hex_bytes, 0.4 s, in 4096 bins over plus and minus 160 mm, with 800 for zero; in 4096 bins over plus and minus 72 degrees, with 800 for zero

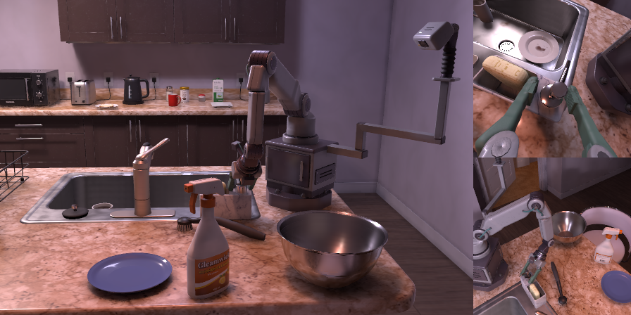R 18 467 1466, -15 70 70, 98 0 21, 49. Camera 574, 0 25 97, 100 -1 0

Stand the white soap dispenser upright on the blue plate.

7FC7FD802800800800F80
